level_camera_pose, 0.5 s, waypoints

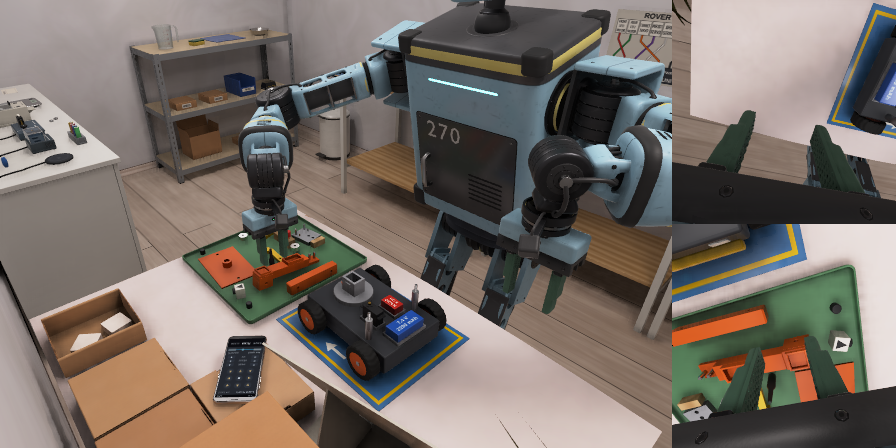R -151 603 875, -1 100 -1, -79 -1 -61, 40. L 286 465 562, 0 100 -1, -66 0 75, 55. Base. Camera 1517, -1 51 86, 100 2 0
R462651469499600499421499439040 L571616391500600499434500575055 B500500500

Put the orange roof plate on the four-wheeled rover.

R428664496500600499419499441040 L571616390
